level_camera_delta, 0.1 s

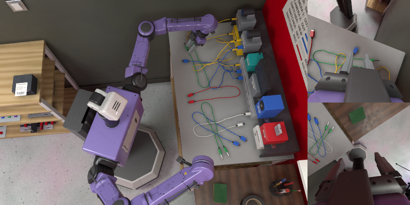R 111 1221 127, 0 100 0, -31 0 -95, 94. L 124 1403 875, -45 88 -16, -27 4 96, 33. Base. Camera 1528, -6 93 36, 100 7 0

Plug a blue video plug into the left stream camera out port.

R500500500 L486538483502533499500 B500500500
